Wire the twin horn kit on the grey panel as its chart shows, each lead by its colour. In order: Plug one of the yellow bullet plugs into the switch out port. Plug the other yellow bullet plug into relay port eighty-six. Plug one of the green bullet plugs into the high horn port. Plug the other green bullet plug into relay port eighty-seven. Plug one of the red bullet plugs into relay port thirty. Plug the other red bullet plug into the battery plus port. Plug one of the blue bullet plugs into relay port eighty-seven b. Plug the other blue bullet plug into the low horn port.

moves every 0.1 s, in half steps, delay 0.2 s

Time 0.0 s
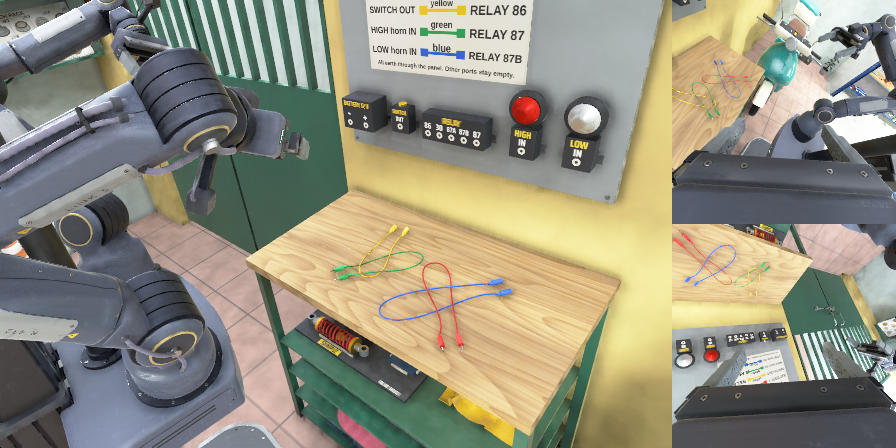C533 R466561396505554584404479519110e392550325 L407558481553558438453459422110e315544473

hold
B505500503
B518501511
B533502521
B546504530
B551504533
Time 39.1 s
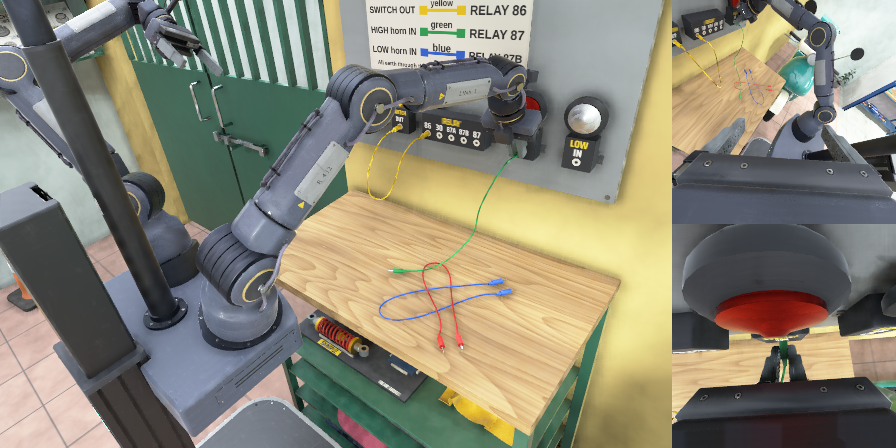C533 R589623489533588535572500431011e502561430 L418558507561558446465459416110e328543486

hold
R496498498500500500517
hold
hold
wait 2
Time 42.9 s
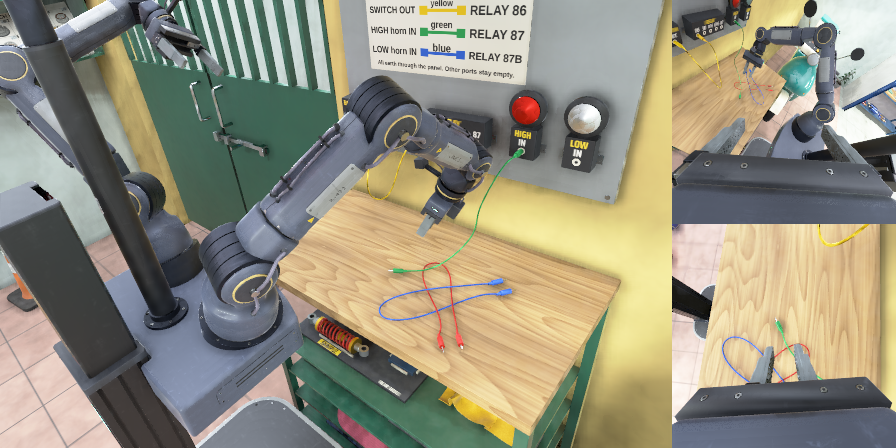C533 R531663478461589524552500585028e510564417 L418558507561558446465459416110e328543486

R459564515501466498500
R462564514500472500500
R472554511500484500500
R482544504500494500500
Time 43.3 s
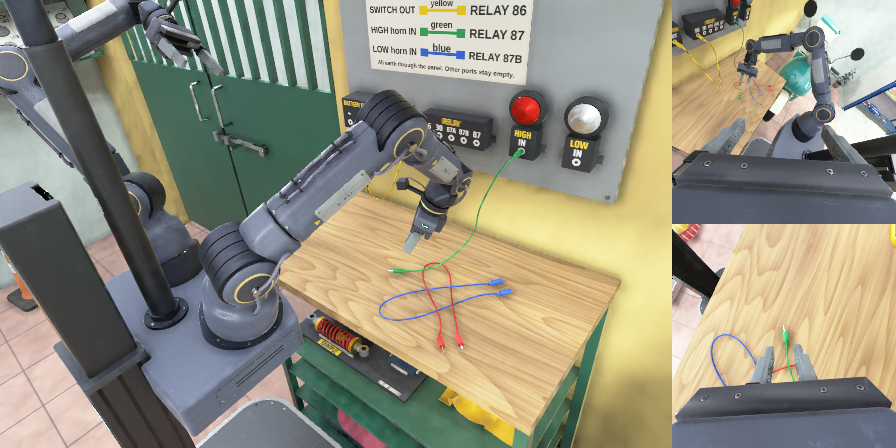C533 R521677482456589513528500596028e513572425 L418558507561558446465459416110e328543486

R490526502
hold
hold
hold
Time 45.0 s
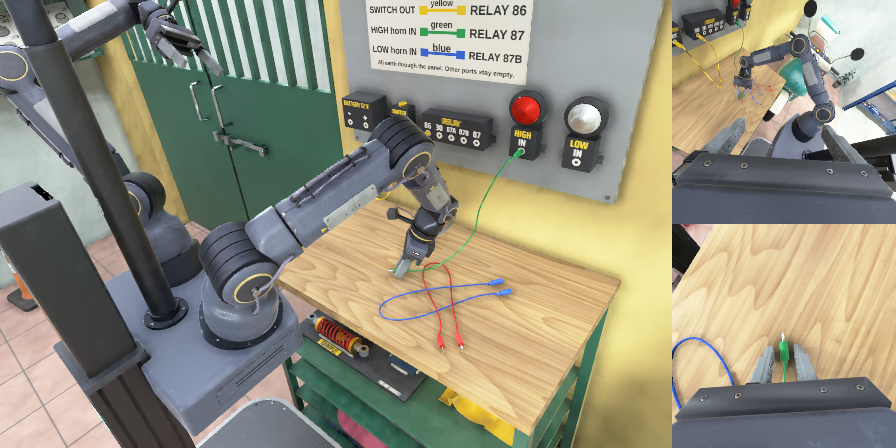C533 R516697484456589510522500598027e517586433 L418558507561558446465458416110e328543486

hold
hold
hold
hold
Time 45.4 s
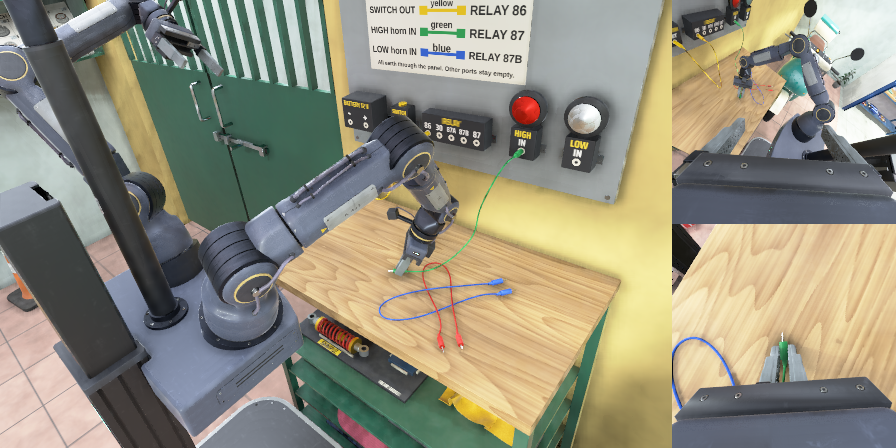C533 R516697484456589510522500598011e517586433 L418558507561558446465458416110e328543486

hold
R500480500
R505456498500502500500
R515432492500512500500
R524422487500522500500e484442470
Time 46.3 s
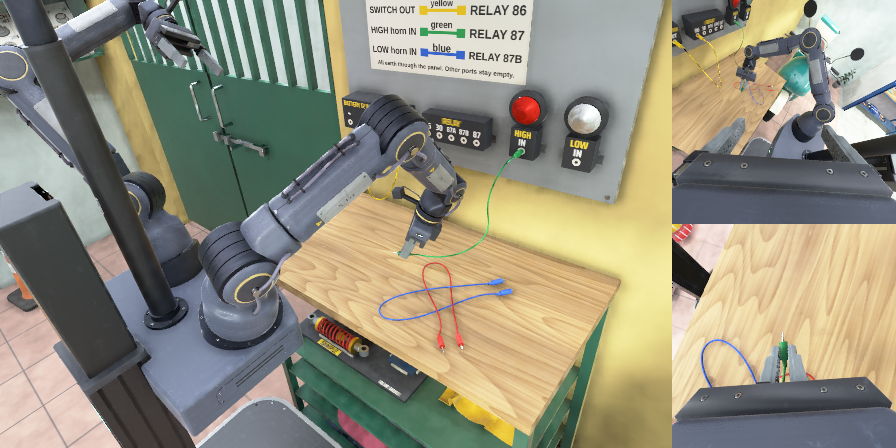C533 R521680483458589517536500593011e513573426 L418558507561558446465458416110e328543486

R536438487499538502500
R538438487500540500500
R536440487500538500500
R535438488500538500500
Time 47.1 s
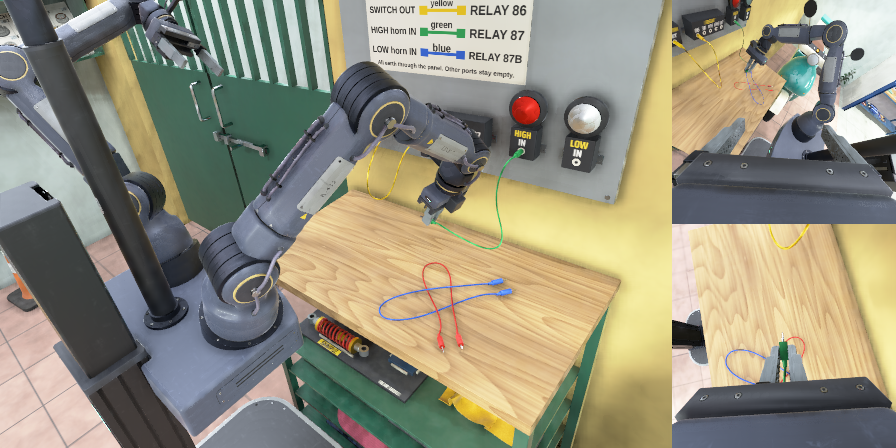C533 R536653477474589537582500558011e504556412 L418558507561558446465458416110e328543486

R530450502500538500500
R527454504500538500500
R526458506500538500500
R524460510501538498500
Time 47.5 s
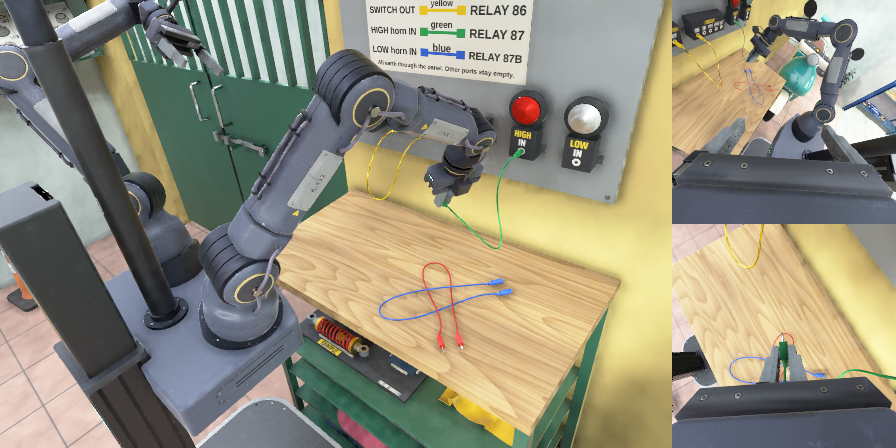C533 R544641477485589543595500532011e499551409 L418558507561558446465458416110e328543486

R522462513501538498500
R519468516500538500500
R518472518500540500500
R516474521500540500500
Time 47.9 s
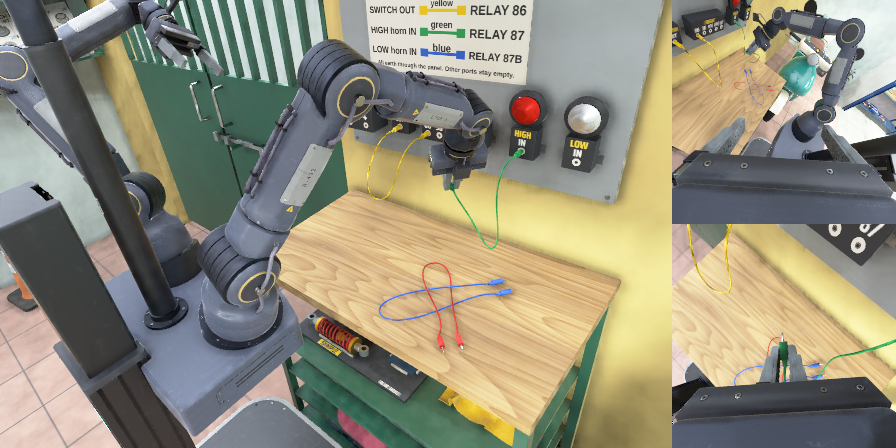C533 R549632479498589545600500504011e494547409 L418558507561558446465459416110e328543486

R513478522500538500500
R513482527500538500500
R513486529498538499500e477494538
R512488530498540499500e476496544
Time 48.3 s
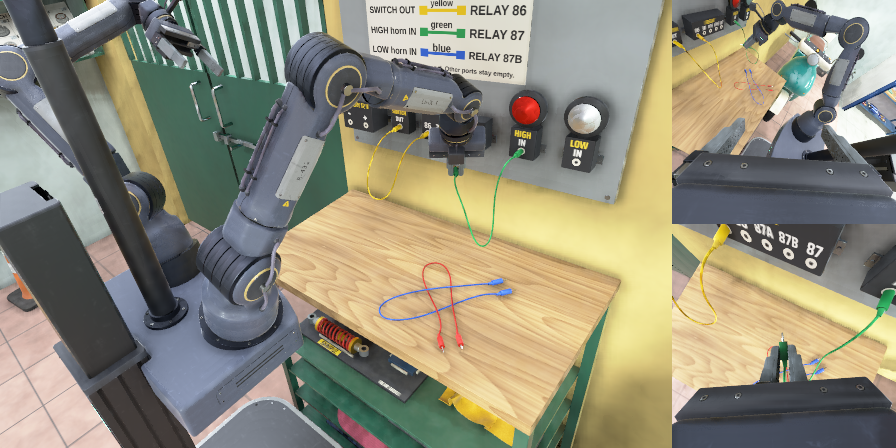C533 R553627484511589544597500475011e490544413 L418558507561558446465459416110e328543486

R513492531501540498500e479500546
R517494533501538498500
R521496539500534500500
R525498544500528500500
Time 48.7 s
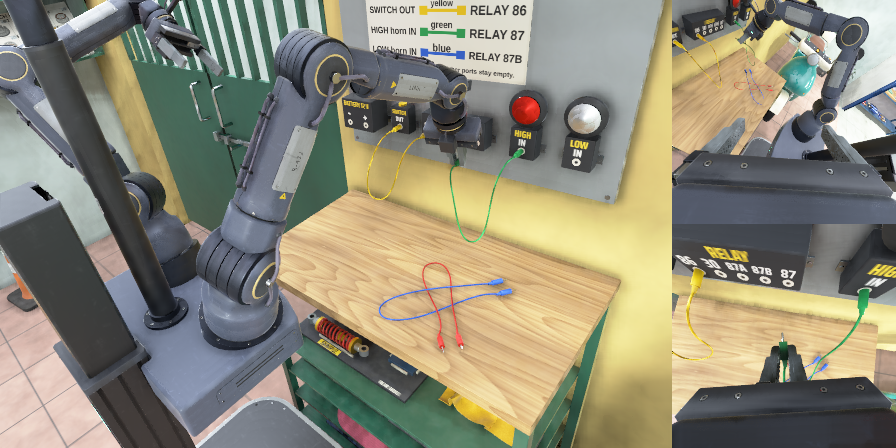C533 R556624490524589538585500448011e485544421 L418558507561558446465459416110e328544486

R528500538500516500500
R526500533500508500500
R516500517
hold
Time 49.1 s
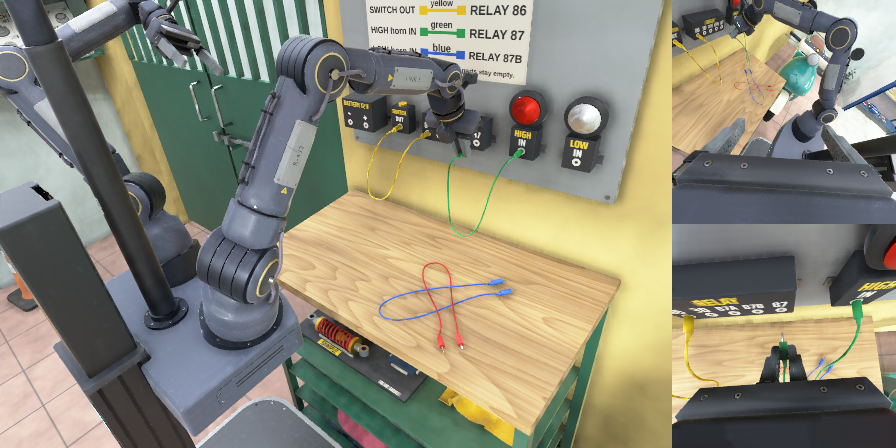C533 R561623499531589533573500432011e485548433 L418558507561558446465459416110e328544486

hold
hold
R504500504
R509498509503500499500
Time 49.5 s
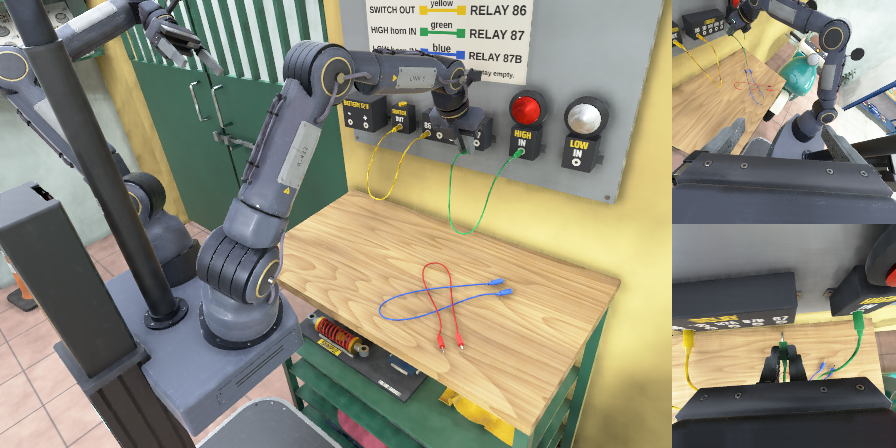C533 R563623502531589532572500431011e486550435 L418558507561558446465459416110e328544486

R511498510
R509500509
R507500508
R509500509
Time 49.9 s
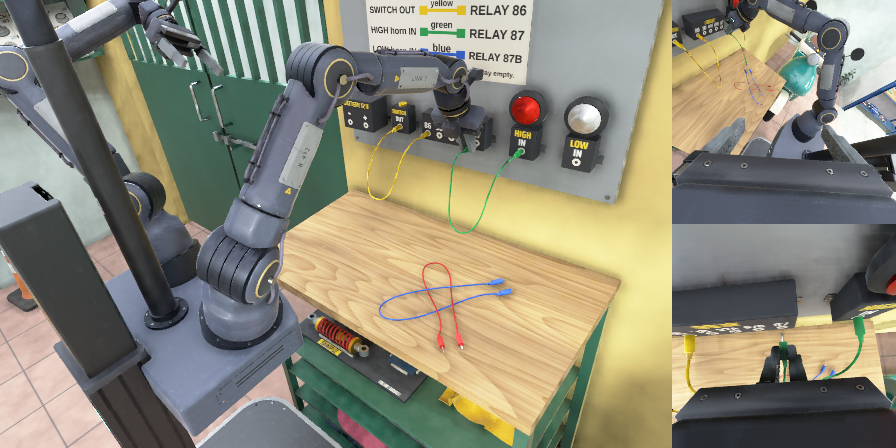C533 R565623503531589533572500431011e487551436 L418558507561558446465458416110e328544486

R507500508
R507500508
hold
R504500504
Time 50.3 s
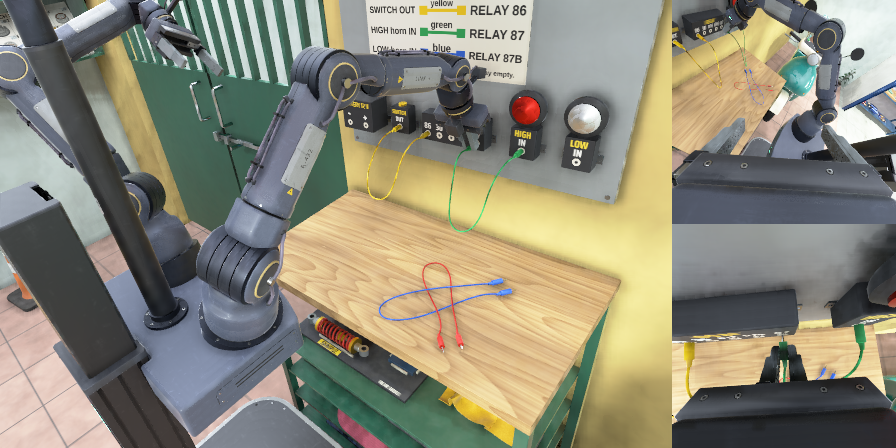C533 R566623505531589533572500431011e489553438 L418558507561558446465459416110e328544486

hold
hold
R505500507
R510500512
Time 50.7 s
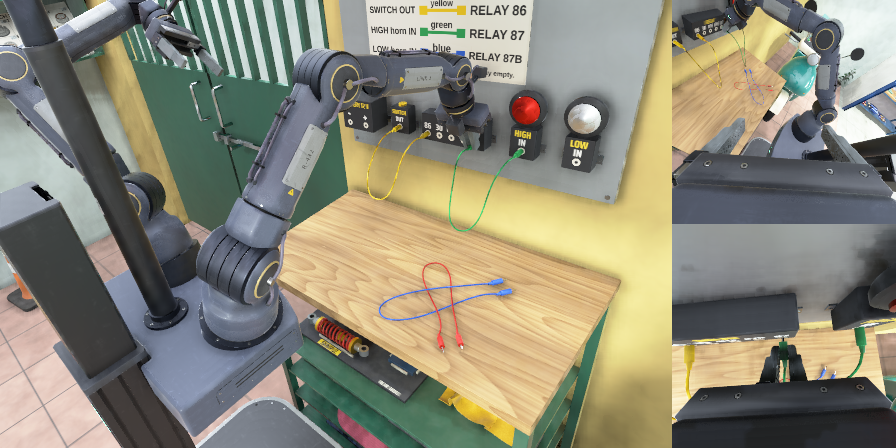C533 R567623506531589533572500431011e489554439 L418558507561558446465459416110e328544486

R513500513
R514502516
R513502513
hold
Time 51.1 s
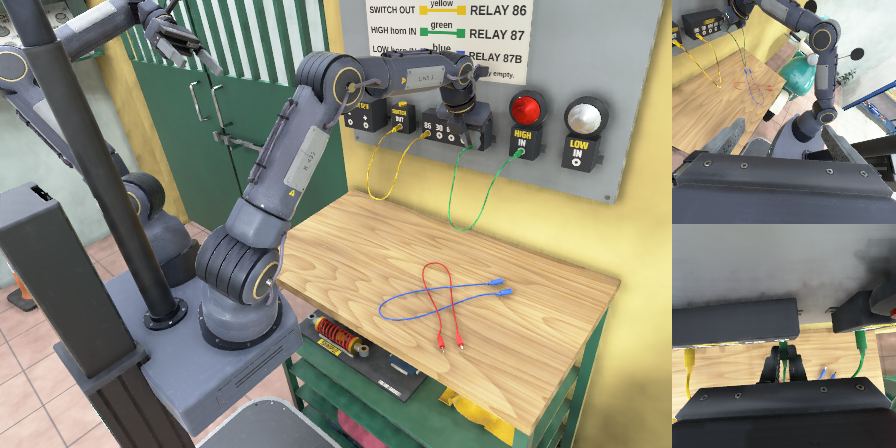C533 R568623507530590532572500431011e490556440 L418558507561558446465459416110e328544486

hold
R503500504
R497500496
R496500496
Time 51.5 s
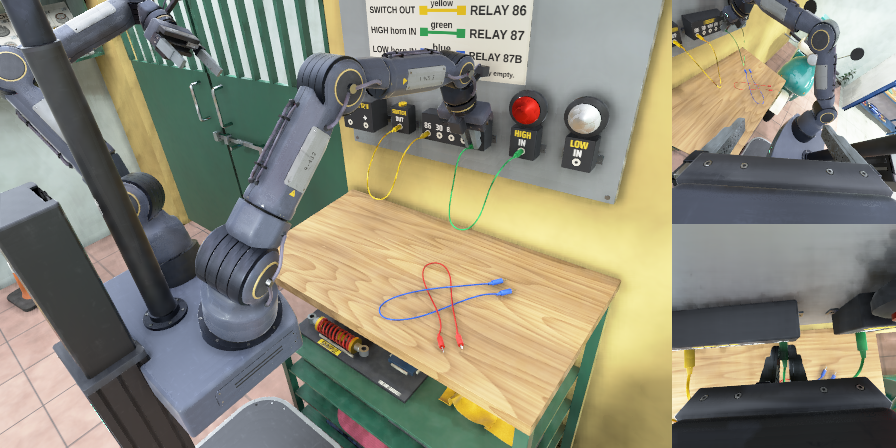C533 R568623507530590532573500431011e491556440 L418558507561558446465459416110e328544486

hold
hold
hold
R497500496500500500517
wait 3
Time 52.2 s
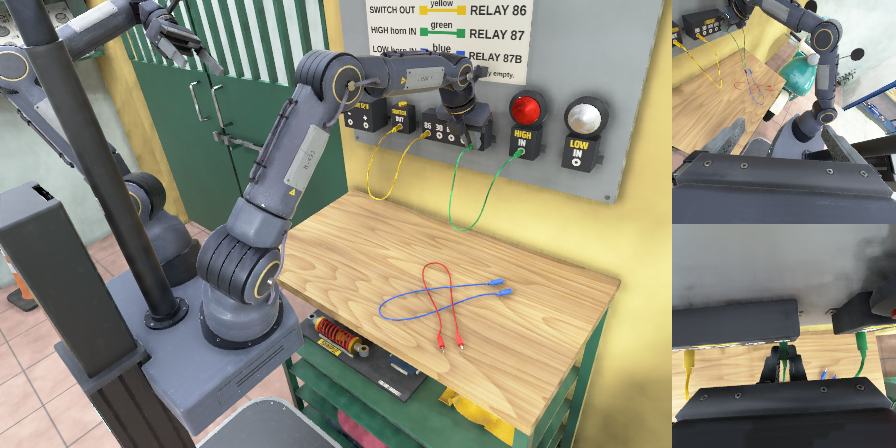C533 R568623507532589533572500431011e490555439 L418558507561558446465458416110e328544486

hold
hold
R497500496
R487490487
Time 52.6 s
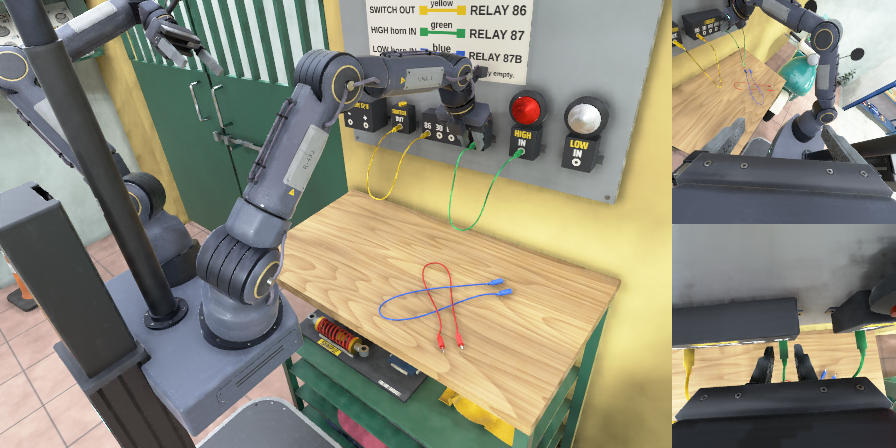C533 R568623507532589533572500431028e490555439 L418558507561558446465458416110e328544486

R473480473
R459472462500508500500
R449472454500518500500
R451478460500530500500
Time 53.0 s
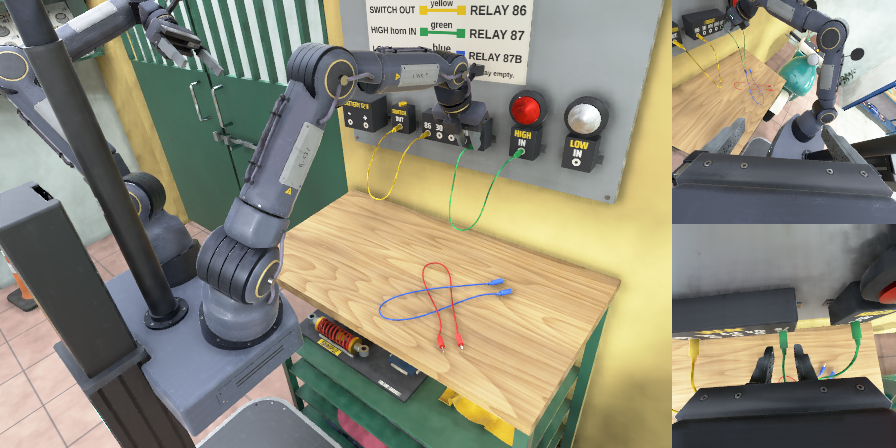C533 R564620503532589533572500430028e487551436 L418558507561558446465458416110e328544486

R458488468499536502500
R462496472499538502500
R467500472498538499500
R465502471498540499500
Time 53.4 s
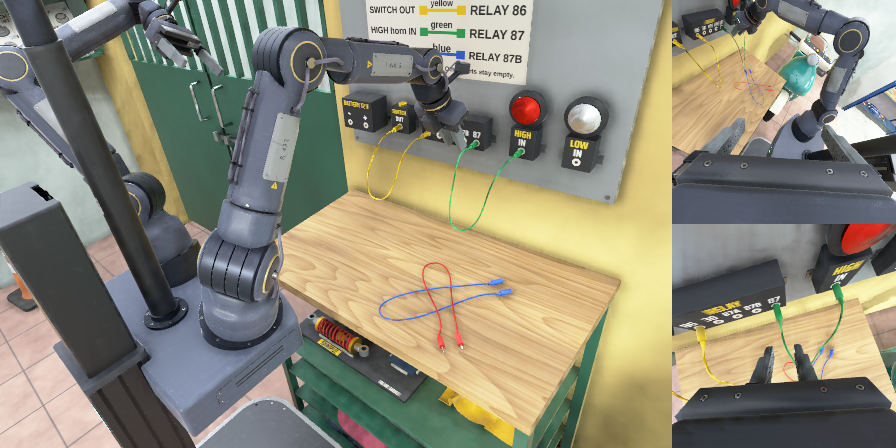C533 R554616495538589525555500416028e476543432 L418558507561558446465458416110e328544486

R465506471500540500500
R467510468500540500500
R468514466499538502500
R468518466499538502500e456502525
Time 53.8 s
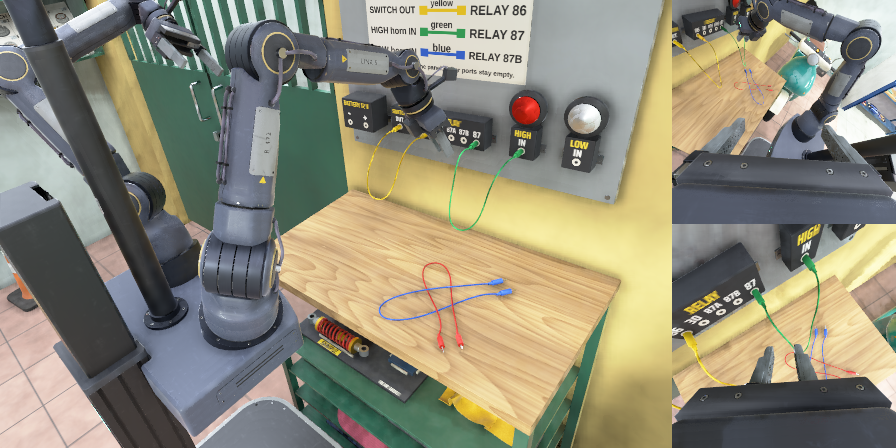C533 R547617489544589513528500404028e466540434 L418558507561558446465458416110e328544486

R470522462500540500500
R471524461498540499500
R472526457500538500500
R475532456500538500500
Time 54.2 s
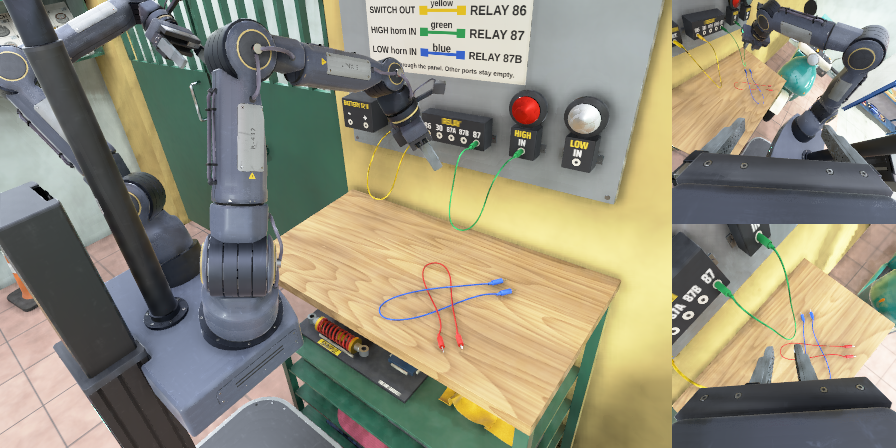C533 R540621482546589500499500400028e456540438 L418558507561558446465458416110e328544486

R476536454500538500500
R479538453499538502500
R480540450499540502500
R483544449500540500500
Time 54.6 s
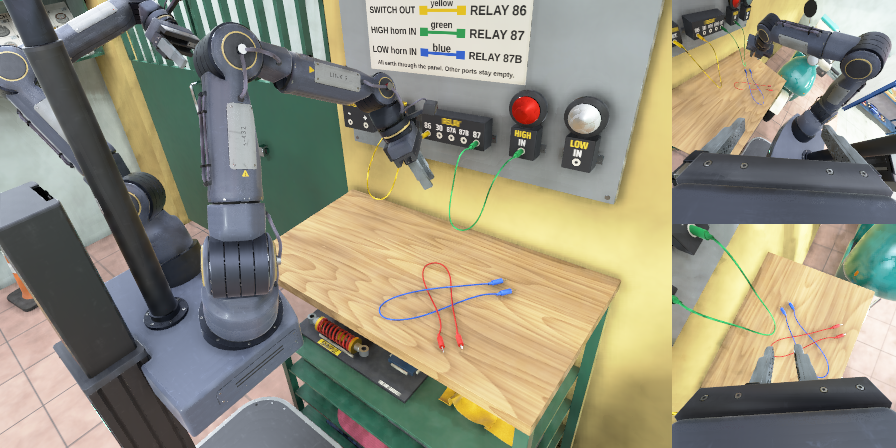C533 R535628473544589487471500404028e450541443 L418558507561558446465458416110e328544486

R486546448500538500500
R487548446500538500500
R489550445500538500500
R492552445500538500500
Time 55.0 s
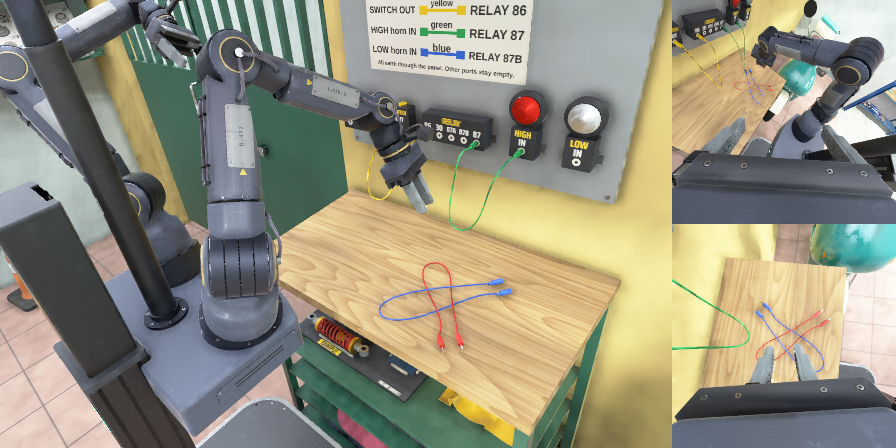C533 R532637462538589475445500417028e448545449 L418558507561558446465458416110e328544486

R495554444500538500500
R495556444499538502500
R496556446499538502500
R498558445500540500500
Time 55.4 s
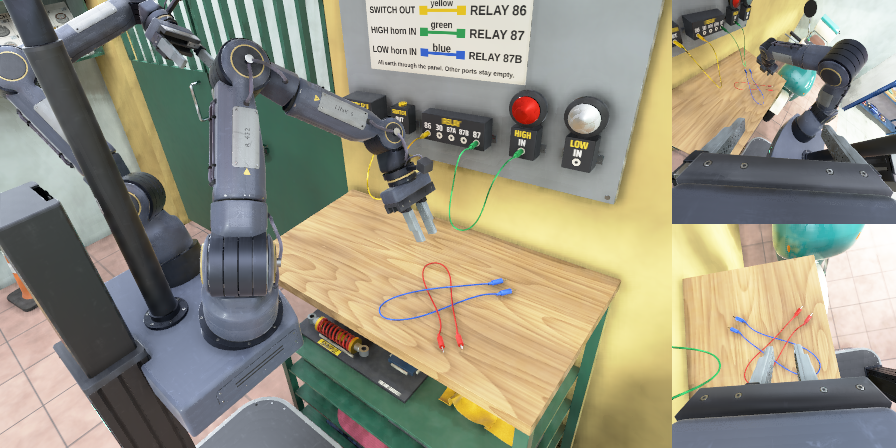C533 R530649450529589465423500436028e450550456 L418558507561558446465459416110e328544486

R501556449500538500500
R501558449500538500500
R502556452500538500500
R504558453500538500500
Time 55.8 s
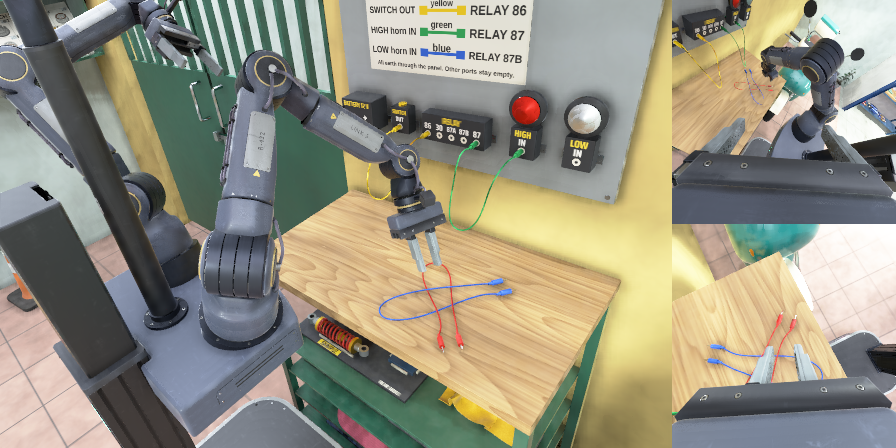C533 R530661439517589458408499461028e458558462 L418558507561558446465459416110e328544486

R504558457500538500500
R503560459501534498500
R504560462503528499500
R504554470502518501500
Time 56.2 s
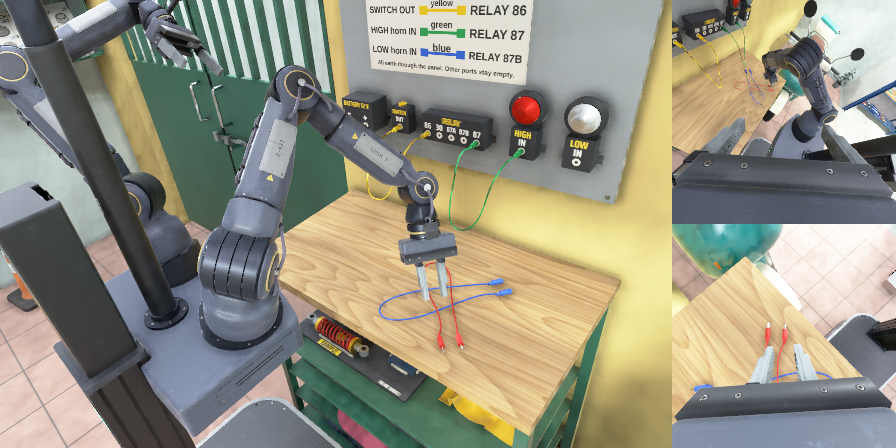C533 R531673429505589454401499488028e470567466 L418558507561558446465459416110e328544486

R503544481500510500500
R500526491
hold
hold
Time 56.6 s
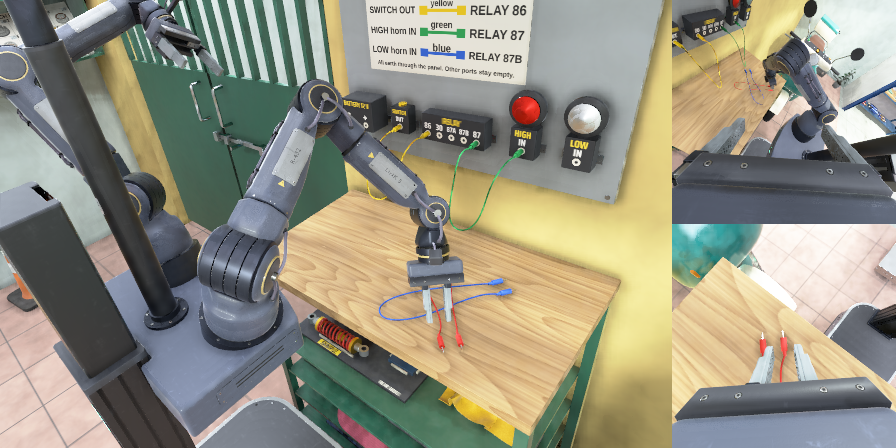C533 R531684424499589454400500500028e479575467 L418558507561558446465459416110e328544486

R498522495
R501546489500502500500
R501550489
R501544489
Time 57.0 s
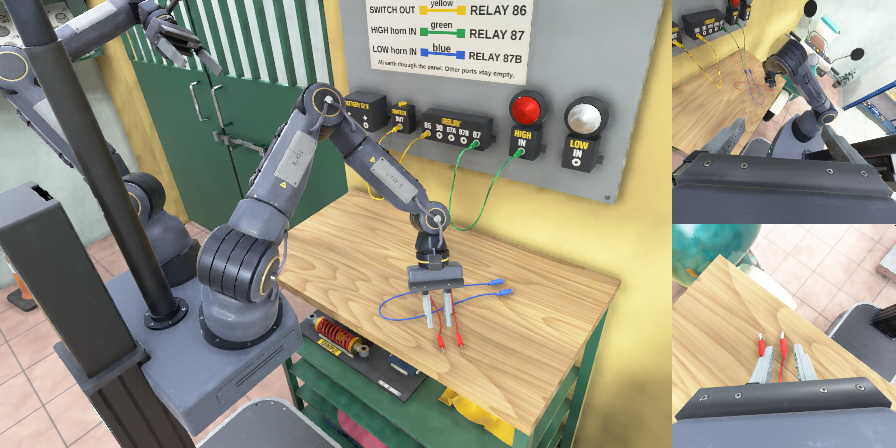C533 R531688423500589454400500500028e481577467 L418558507561558446465459416110e328544486

R499532493
R499522493
R499510497
hold
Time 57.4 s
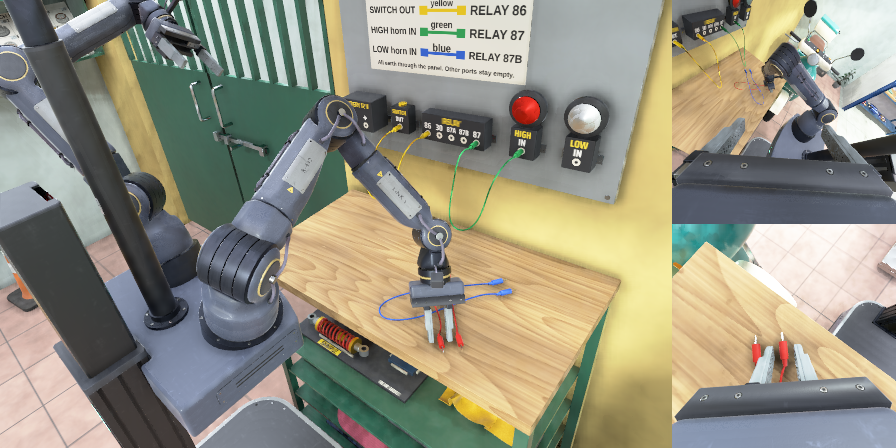C533 R532696421499589454400500501028e485584468 L418558507561558446465458416110e328544486

R498502499500500500472
hold
hold
hold
R498502499
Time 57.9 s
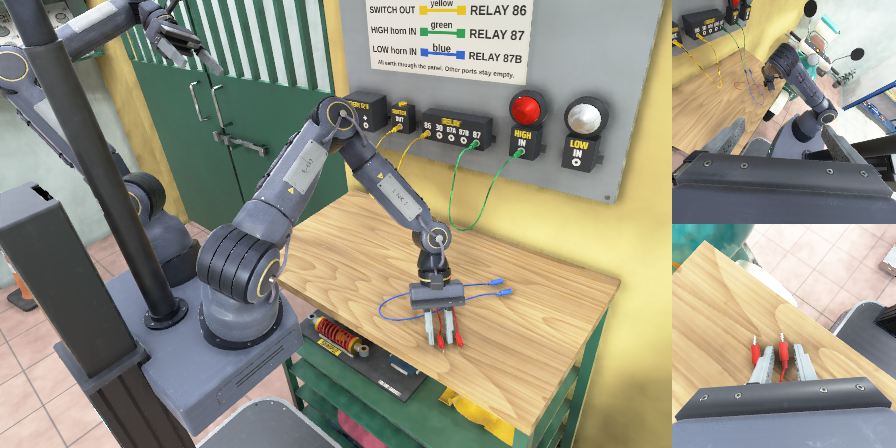C533 R532697421499589454400500501026e486585468 L418558507561558446465458416110e328544486

hold
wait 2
R499480502
R500456504
R501428512502490501500
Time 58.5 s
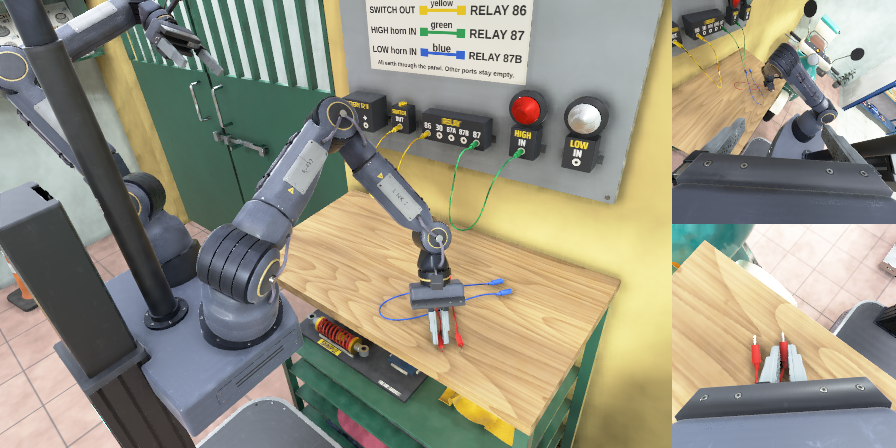C533 R531697421499589454400500501011e486585468 L418558507561558446465458416110e328544486

R501414521500480500500
R500406527500470500500
R501408530500464500500
R503414530500462500500
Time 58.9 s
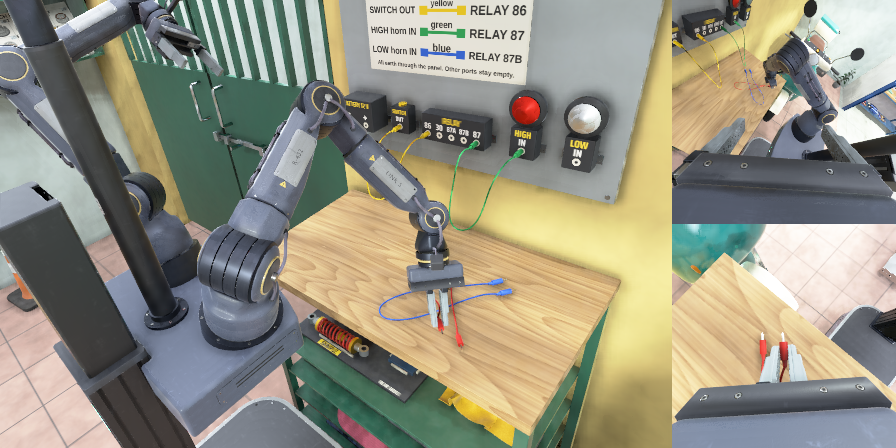C533 R532683424502589455400500494011e479574466 L418558507561558446465458416110e328544486

R503416535498460499500
R502416537498460499500
R503416539498462499500
R501418543500462500500
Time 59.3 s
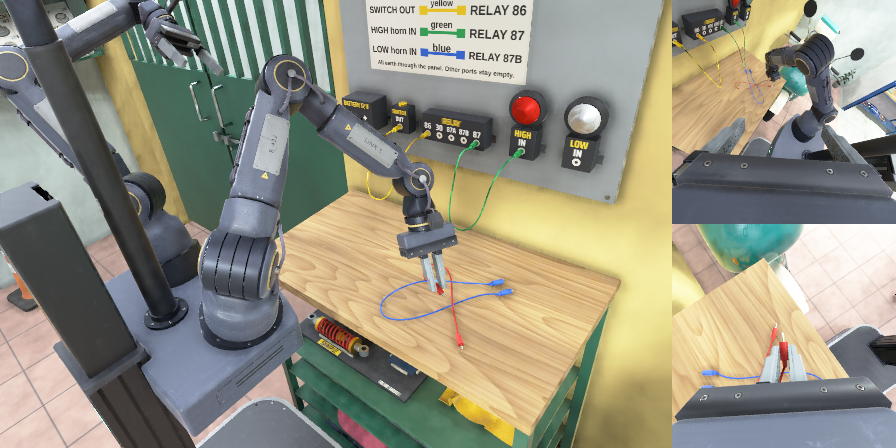C533 R532664431515589458406500467011e465559462 L418558507561558446465458416110e328544486

R503418548500460500500
R503422548500462500500
R501426552500462500500
R500432554500462500500
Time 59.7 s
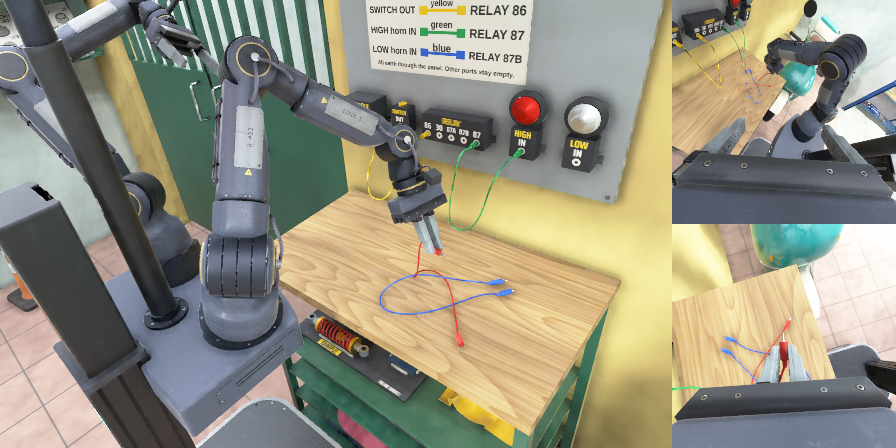C533 R532646440527589464420500441011e453548453 L418558507561558446465458416110e328544486

R501434556498462499500
R502440555498462499500
R501446556500462500500
R502454559500462500500
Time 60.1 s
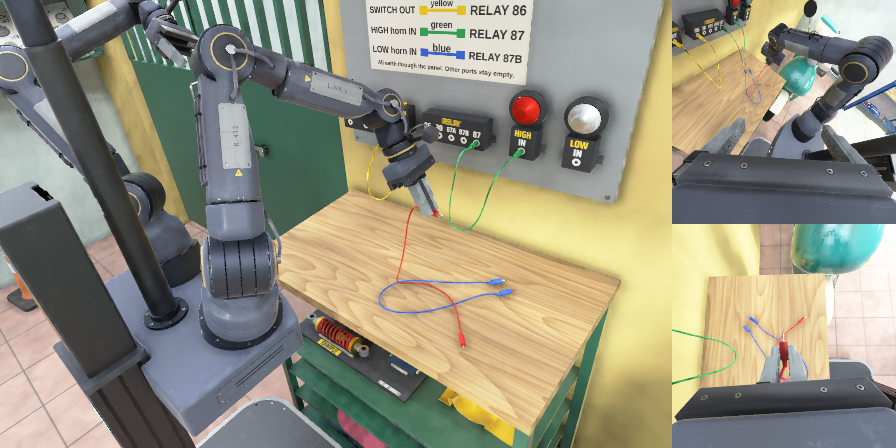C533 R533630452537589473440500420011e446542444 L418558507561558446465458416110e328544486

R502458564500460500500
R503464562500460500500
R502472559502462501500
R502478559500462500500
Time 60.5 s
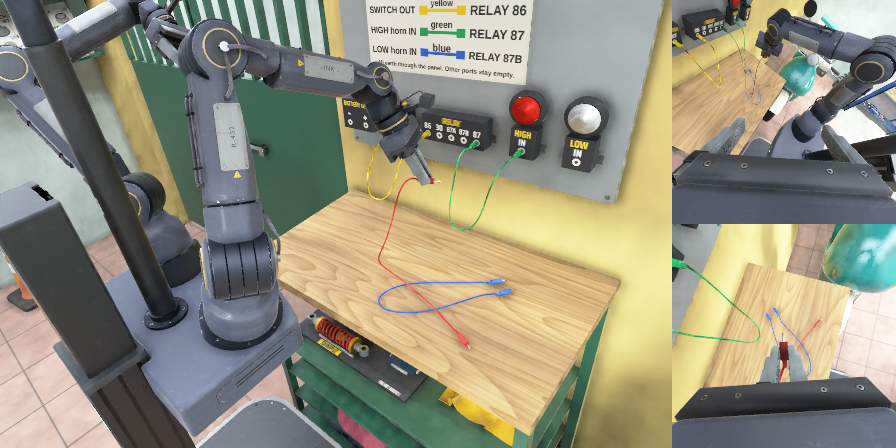C533 R533619465543589484466499406011e445538437 L418558507561558446465458416110e328544486

R504484560500462500500
R503490562500460500500
R503496562502460501500
R504502560502460501500
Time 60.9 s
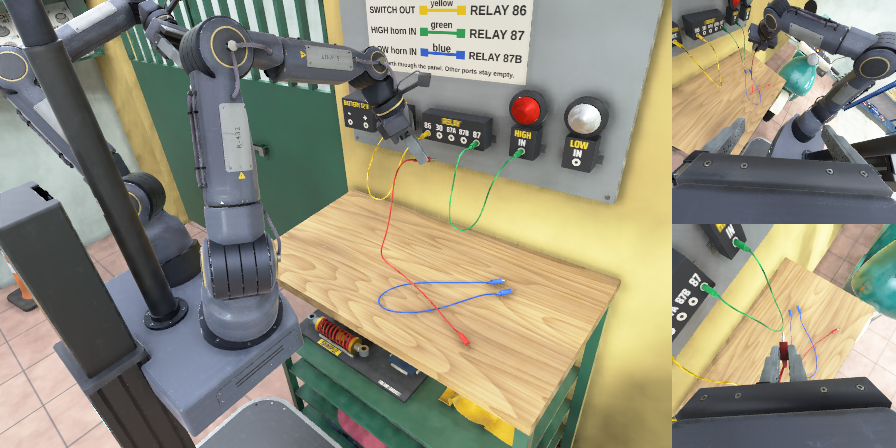C533 R534614479546589496494499400011e449537435 L418558507561558446465459416110e328544486

R504506558502462501500
R506510555501462498500
R506516555501460498500
R507518553502462501500
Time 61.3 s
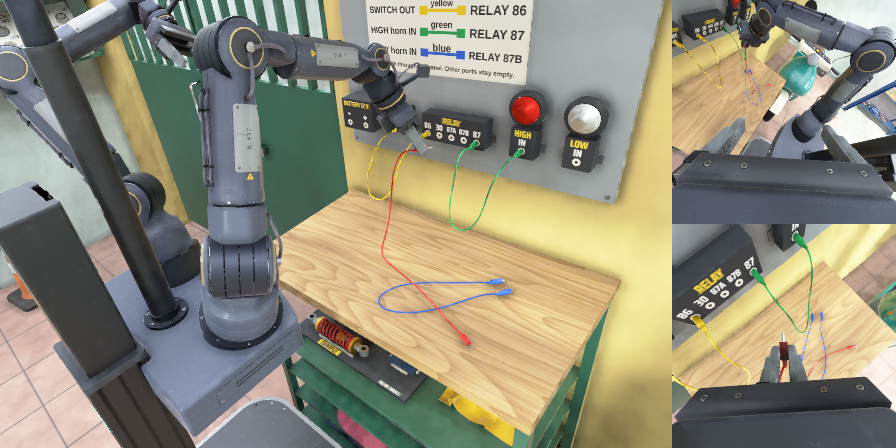C533 R534614492544589510523500403011e454538435 L418558507561558446465459416110e328544486

R510520552502462501500
R511522550500460500500
R514524552501460498500
R519524552502466501500
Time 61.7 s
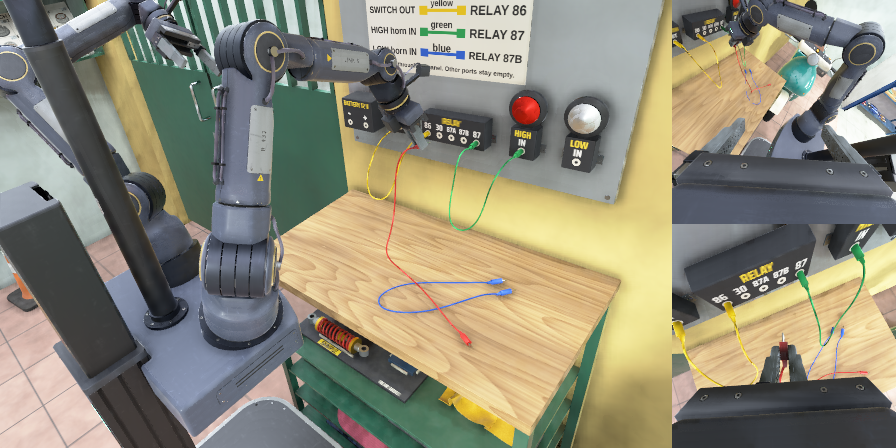C533 R536617504540589522549500413011e462540436 L418558507561558446465459416110e328544486

R524522550502472501500
R527516545502482501500
R526508533
R516502517
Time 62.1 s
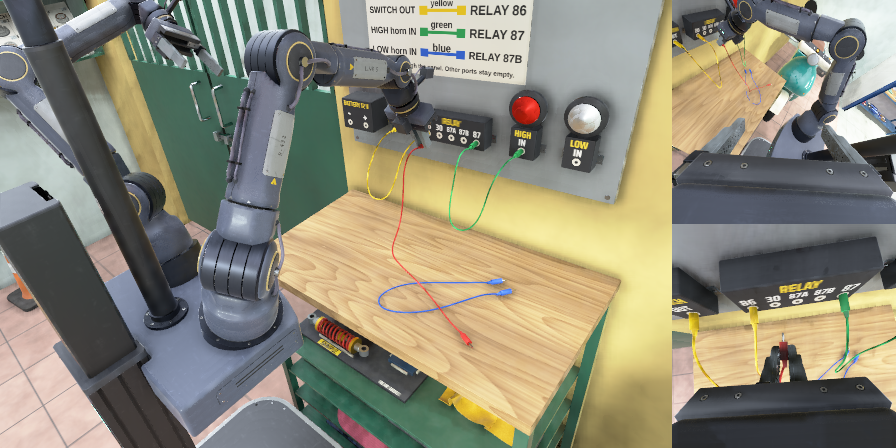C533 R540622515533589532570500429011e473545440 L418558507561558446465459416110e328544486

R504500504
R499498497501500498500
hold
hold
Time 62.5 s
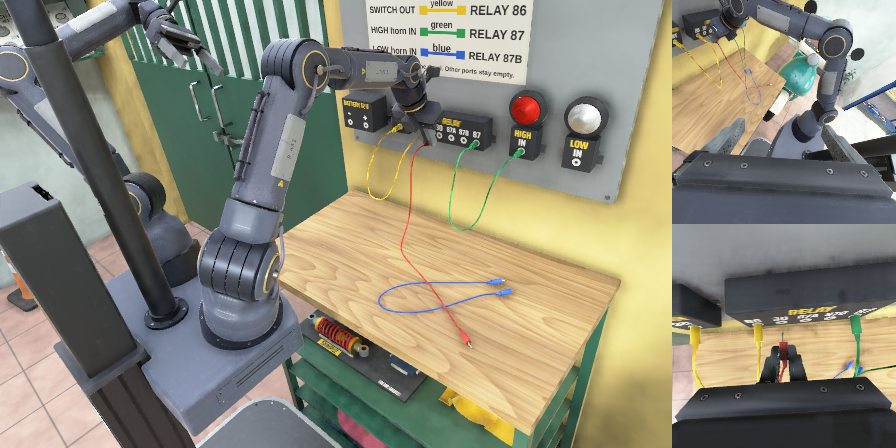C533 R544624520531589533572500431011e476549444 L418558507561558446465458416110e328544486

R506498505
R511496510499500502500
R511498510
R509500509
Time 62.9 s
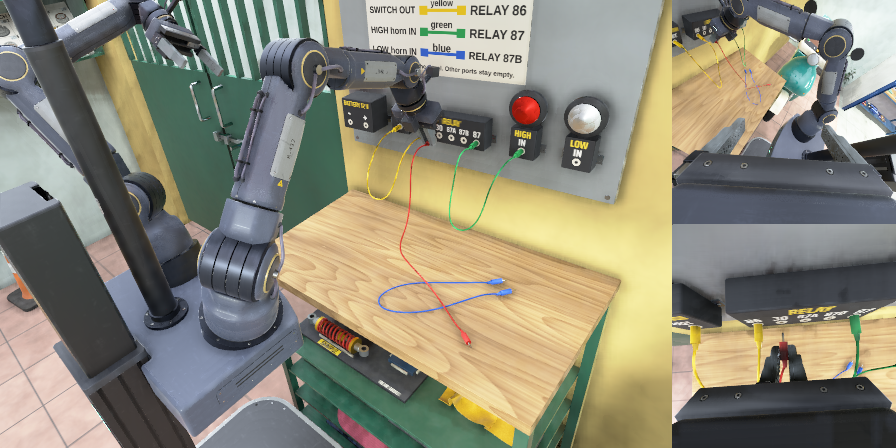C533 R544623520532589534572500431011e476549444 L418558507561558446465458416110e328544486

R506500510
R507500508
R509500509
R509500509
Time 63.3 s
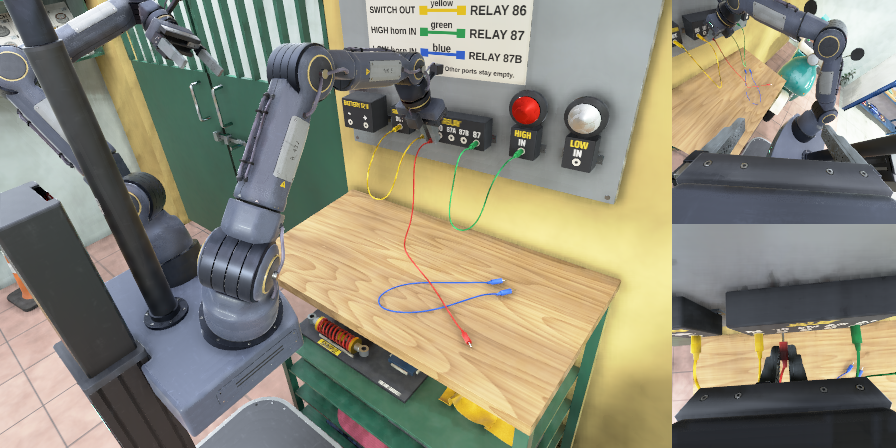C533 R547623523531589533573500431011e478552446 L418558507561558446465458416110e328544486

R506500505501500498500
R504500502
hold
hold
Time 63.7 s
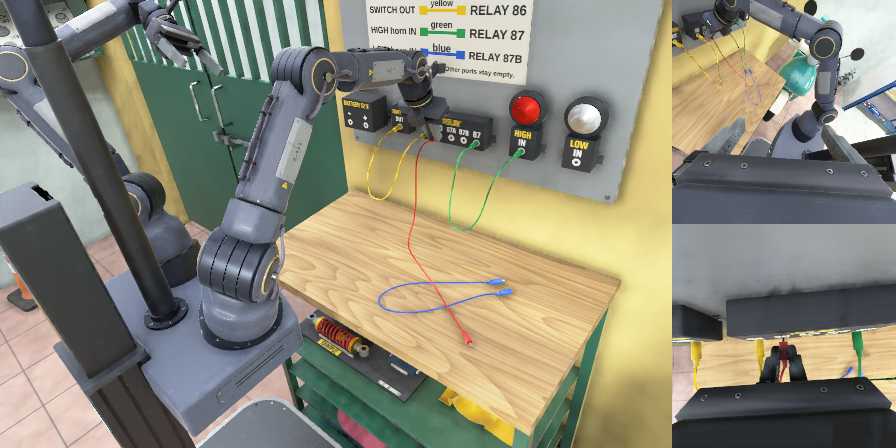C533 R548623524531589533572500431011e479554448 L418558507561558446465459416110e328544486

R506500505
R513500511
R515500514
R516500517
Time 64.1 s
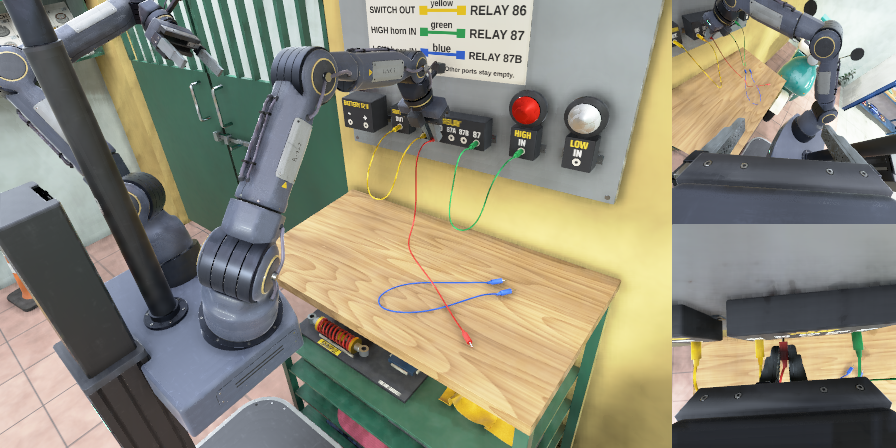C533 R548623524531589532573500431011e479554448 L418558507561558446465459416110e328544486

R512500513
hold
R513500511
hold
